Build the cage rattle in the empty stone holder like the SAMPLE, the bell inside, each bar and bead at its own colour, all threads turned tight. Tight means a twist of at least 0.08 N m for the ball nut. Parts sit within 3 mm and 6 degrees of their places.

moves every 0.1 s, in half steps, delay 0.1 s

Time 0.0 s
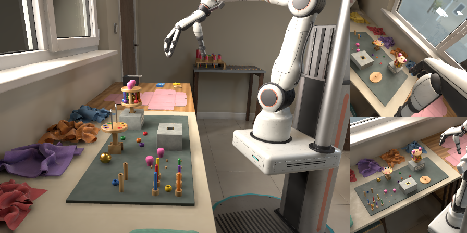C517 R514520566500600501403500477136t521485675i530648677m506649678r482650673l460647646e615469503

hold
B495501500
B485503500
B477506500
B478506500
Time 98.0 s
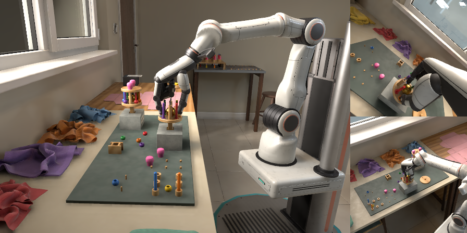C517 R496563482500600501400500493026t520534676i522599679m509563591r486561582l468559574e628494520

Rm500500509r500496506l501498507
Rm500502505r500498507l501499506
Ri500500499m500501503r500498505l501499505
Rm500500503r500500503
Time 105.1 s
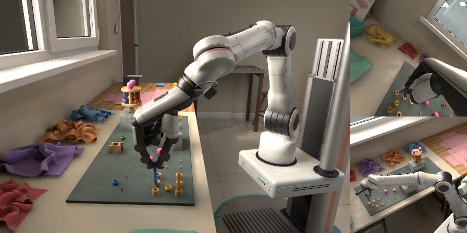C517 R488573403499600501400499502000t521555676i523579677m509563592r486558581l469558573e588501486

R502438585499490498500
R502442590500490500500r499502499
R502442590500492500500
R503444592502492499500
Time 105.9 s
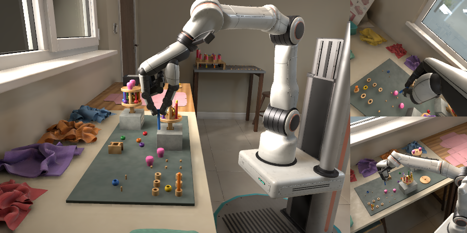C517 R488549440499600500401499489000t521555676i523579677m509564589r485561579l469559572e604493510

R501454595502490499500
R502456597502492499500
R502462597503492501500
R503472602503492501500
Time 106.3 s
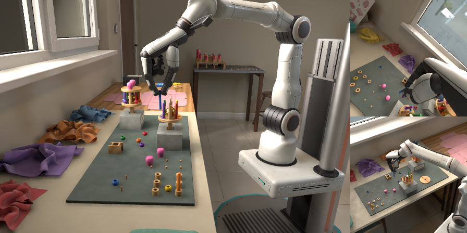C517 R488539460500600500402500482000t521555676i523579677m509564589r485561579l469559572e612493515

R502486597500492500500
R501520574500492500500
R501548548
R500556522
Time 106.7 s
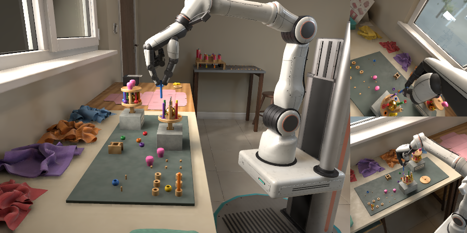C517 R488537480499600500403499476000t521555676i523579677m509564589r485561579l469559572e618493517

R502544506502500499500
R501526502
hold
hold
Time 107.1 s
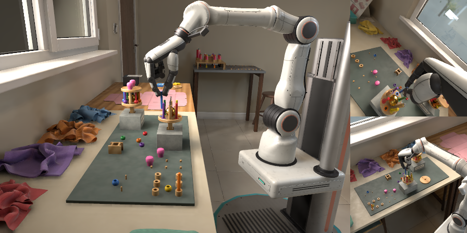C517 R488547483500600500403500475000t521555676i523579677m509564589r485561579l469559572e620493517

hold
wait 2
R502500499
hold
Rt502510497
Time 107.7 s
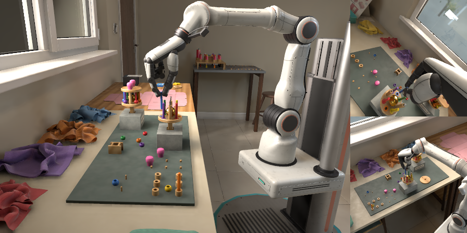C517 R488547482500600501403500475000t521555676i523579677m509564589r485561579l469559572e620493517

hold
hold
R501512502499500503500
R502524503499500506500
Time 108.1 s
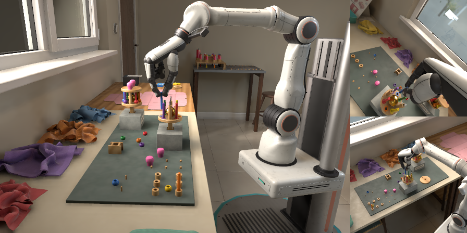C517 R488547482499600501403499475000t522555676i523579677m509564589r485561579l469559572e620493517

R504528502
R503524501
R501518502498500501500
R501514502
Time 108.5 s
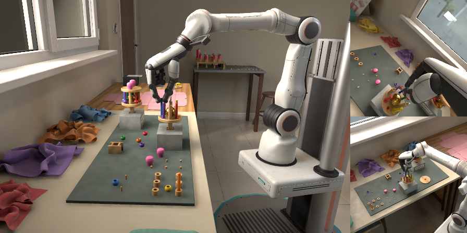C517 R488553482497600500403497475000t522555676i523579677m509564589r485561579l469559572e622493518

hold
hold
hold
hold
R500504500
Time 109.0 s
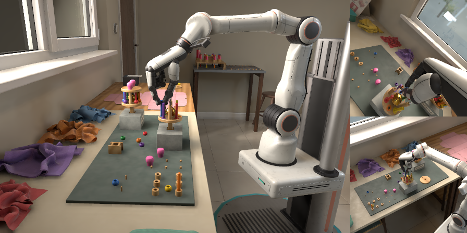C517 R488555483497600500403497475000t522555676i523579677m509564589r485561579l469559572e622493518

R500506500t502507498i501493498
R501504502t500502499i500498499
Rt500499500i500501500
Rt500499500i500501500
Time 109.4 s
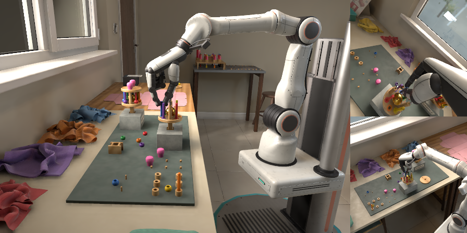C517 R488556482497600500403497475000t522554676i523579678m509564589r485561579l469559572e622493518

Rt500499500i500502500
Rt500498500i500502500
Rt500497500i499503500
Rm500499502r500499502l500499502
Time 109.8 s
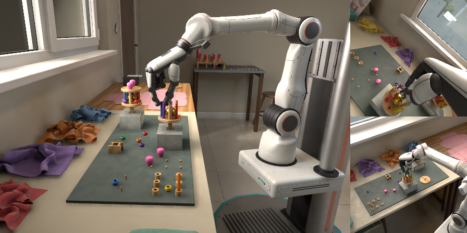C517 R488556483497600500403497475000t522552676i523581678m509564589r485561579l469559572e622493518

Rt500498500i499502500m500500503
Rt500498500i500502500m500499510r500497508l501498507
Rm500499506r500498506l501499505
Rm500497507l502497505
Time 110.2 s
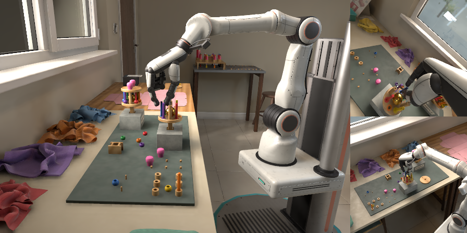C517 R488556483497600500403497475003t521549676i522585678m509562596r486558586l469557577e622493518

Rm500498506r500500503l501498504
Rm499499505l501499505
R500496500r500500503l500500503
R500476500m499501502r500500503l501500502
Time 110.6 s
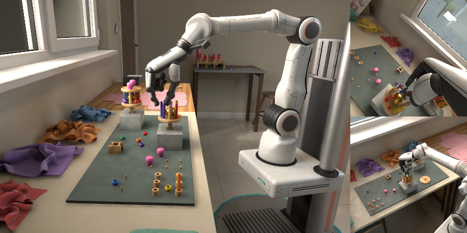C517 R488556483497600500403497475003t521548676i523585678m509560603r486558590l470555583e622493518

R501456497r500500503
R506446479500502500500m500501502
R509450456502506499500m500501501r500499502l500501500
R514468423502508499500i501500500
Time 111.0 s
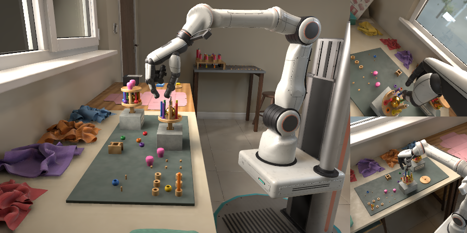C517 R489547479497600500403497476003t521548676i523585678m508561605r486558593l470555584e622493518

R517494402500508500500
R517512392499510498500
R518518394499510498500
R517524395499510498500
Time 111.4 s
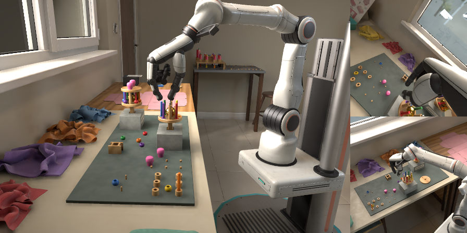C517 R492546458497600501401497484003t521548676i524585678m508562605r486557594l470556584e618493518

R517526395499508498500
R517532395499508498500i499500500
R519532398499510498500
R518534401499510498500
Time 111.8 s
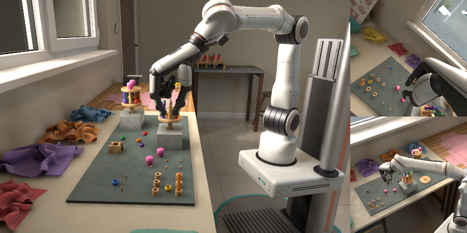C517 R496552435498600501400498491004t521548676i523585678m508562605r486557594l470556584e609493513

R515536401497508499500
R515540401498508501500
R517542402499510498500
R515546411499510498500
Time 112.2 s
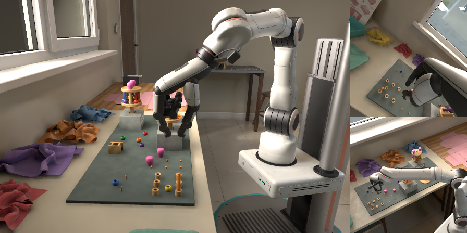C517 R500560413498600501400499498004t521548676i523585678m508562605r486557594l470556584e600495501

R512546425497508499500
R509544453
R505538482498502501500
R501522497
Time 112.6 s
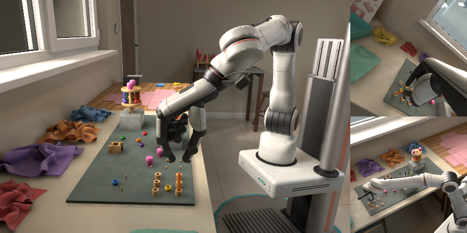C517 R503571399499600501400499503004t521548676i523585678m508562605r486557594l470556584e594499489

hold
hold
hold
hold
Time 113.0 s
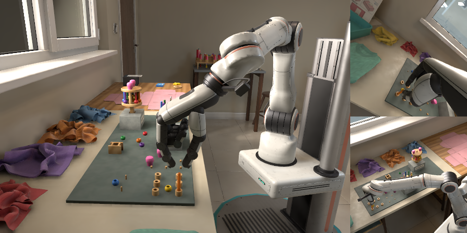C517 R503572399499600501400499504004t521548676i523585678m508562605r486557594l470556584e594499488

R502516503
R502534503499500498500
R502540503
R499532503
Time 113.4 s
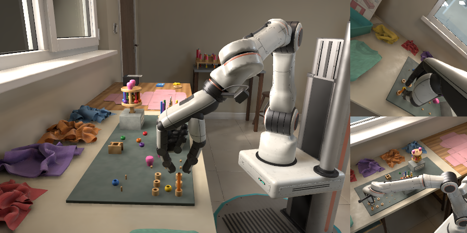C517 R503577399500600501400500504004t521548676i523585678m508562605r486557594l470556584e594499488

R501518502
hold
hold
Rt500501500i500499500
Rt500503501i501497501
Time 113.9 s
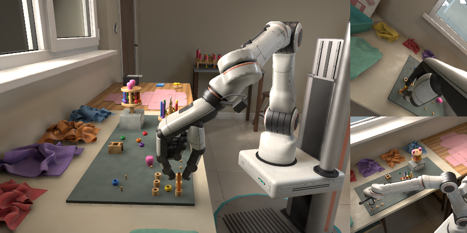C517 R503581399500600500400500504004t521548676i523585678m508562605r486557594l470556584e594499488

hold
Rt500504500i500495500
Rt500506500i500494500
Ri500494500m501500500
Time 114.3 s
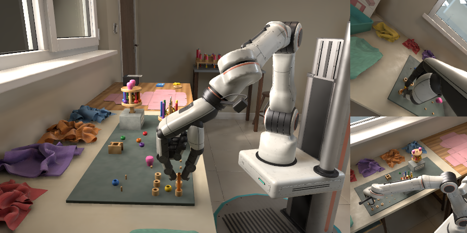C517 R503581399500600500400500504000t522551677i524581679m508562605r486557594l470556584e594499488

Rt500501499i500498499
Rt500505498i500494497m500500499r500501498l500500499
Rt501510496i501491496m500500495r500500496l501500496
Rt501512496i501489496r500500496l501501496
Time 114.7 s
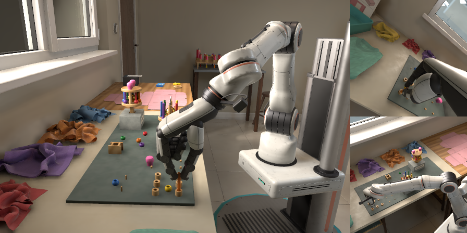C517 R503581399500600500400500504000t521553677i523579678m509562605r486557594l470556584e594499488

Rm500500495r500500496l501501496
Rm500500496r500500496l501501497
Rm500500496r500501496l501501497
Rm500500496r500501496l500501497
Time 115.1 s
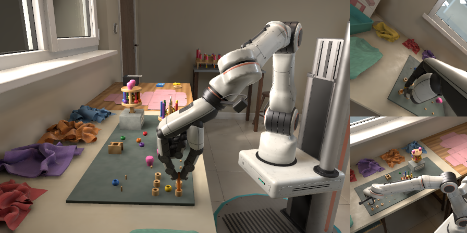C517 R503581399500600500400500504000t521554676i523578678m509562598r486557588l470557579e594499488

Rm500500496r500501496l500501497
R502494503m500500496r500501496l500501497
R502476506t501510497m500500496r500501496l500501497
R501456512
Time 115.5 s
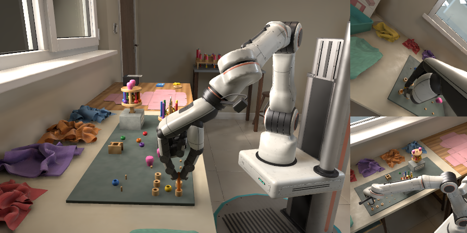C517 R503581399500600500400500504000t521554676i523578678m509562593r486558583l470558575e594499488

R501442533500504500500m500501497r499502498
R503438558502506499500
R503436577500508500500
R504438586500508500500
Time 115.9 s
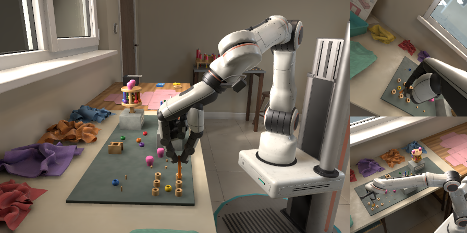C517 R503570406500600501400500506000t521554676i523578678m509563590r486560580l469559573e596497493

R504442589502508499500
R503442592502508499500
R503446592502508499500
R503448592502508499500
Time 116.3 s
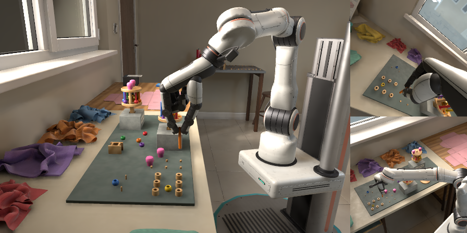C517 R503557424500600500401500512000t521554676i523578678m509563589r486560580l469559573e604494505

R502450593503508501500
R502450597503510501500
R503452594502510499500
R502454597502508499500
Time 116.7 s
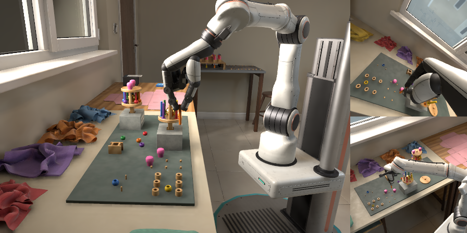C517 R504547444499600500402499518000t521554676i523578678m509563589r486560580l469559573e612493515

R502458600503508501500
R503464599503508501500
R502474600502508499500
R502486597502510499500
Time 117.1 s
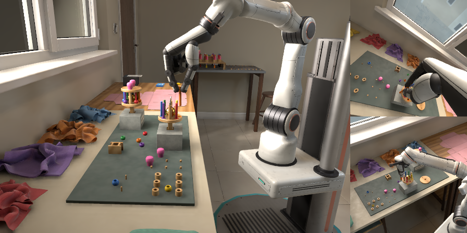C517 R504538465499600500403500524000t521554676i523578678m509563589r486560580l469559573e620493521

R502520575503508501500
R502548549503506501500
R501556523
R498546508
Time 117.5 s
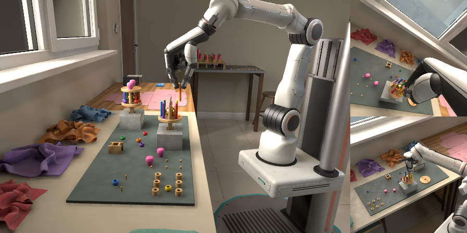C517 R504541481500600499404500529000t521554676i523578678m509563589r486560580l469559573e628494524

R498524501503500501500
R500508500
hold
hold
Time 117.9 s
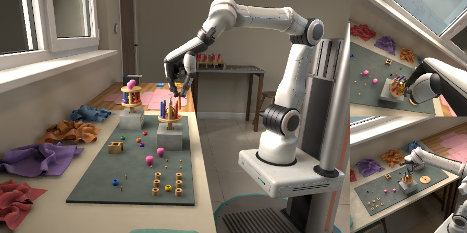C517 R504547482500600501404500530000t521554676i523578678m509563589r486560580l469559573e629495524

R501512502499500503500
R503526501
R503528501499500503500
R500524500499500503500
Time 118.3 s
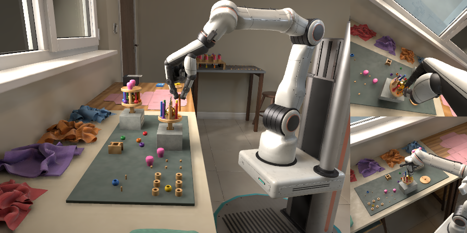C517 R504550482499600501404499530000t521554676i523578678m509563589r486560580l469559573e630495525

R500520500
R501514502
R501508502
hold
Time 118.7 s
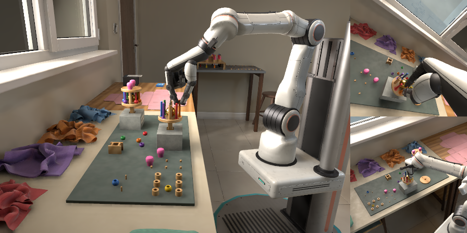C517 R504554482498600500404498529000t521554676i523578678m509563589r486560580l469559573e630495525

hold
hold
hold
hold
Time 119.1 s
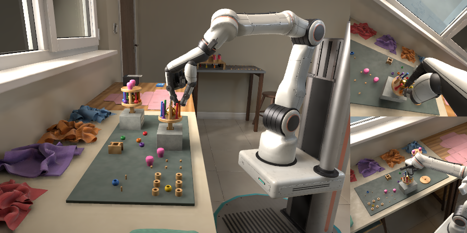C517 R504555482498600500404498529000t521554676i523578678m509563589r486560580l469559573e631495525

hold
hold
hold
hold
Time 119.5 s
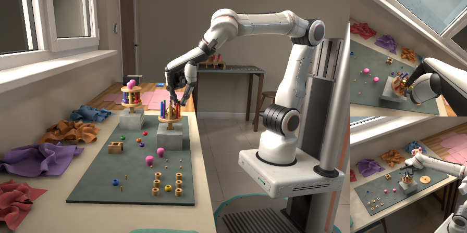C517 R504555482498600500404498529000t521554676i523578678m509563589r486560580l469559573e631495525

hold
hold
R500502500
R500504500t501508498i502492498r500501499
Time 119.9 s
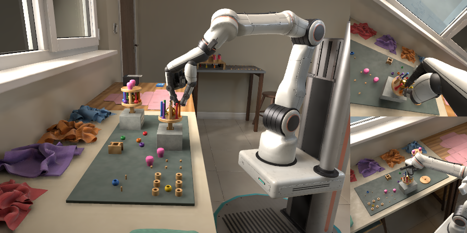C517 R504555482498600500404498530000t521554676i523578678m509563589r486560580l469559573e631495525

R501504502t500503499i500497499
Rt500499500i500501500r500499500
Rt500499500r500499500
Rt500498500i500502500
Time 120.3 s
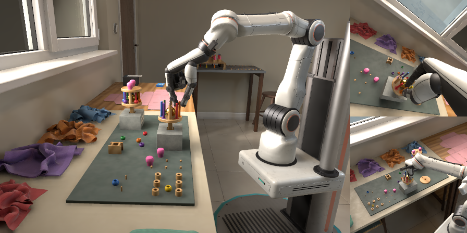C517 R504556482498600500404498529000t521553677i523579678m509563589r486560580l469559573e631495525

Rt500498500i499502500
Rt500496500i499505500
Rm500500503r500499502l500499502
Rm500500506r500499505
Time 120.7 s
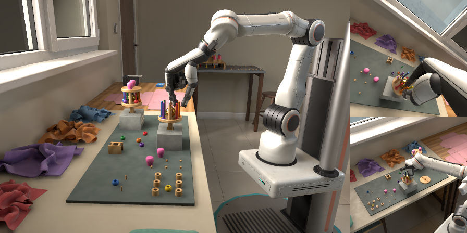C517 R504556482498600500404498529002t521549677i522583678m509563590r486559580l469559573e631495525

Rm500499505r500499505l501498507
Rm500499510r500499509l501499504
hold
Rm499500507r500500506l500500502
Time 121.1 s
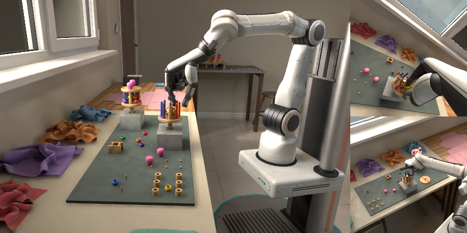C517 R504556482498600500404498529004t521548677i522585678m509562600r486557589l469557579e631495525

Rr500500503
Rm500500503r500500502l500500502
Rl500500502
Rm500500501l500500502
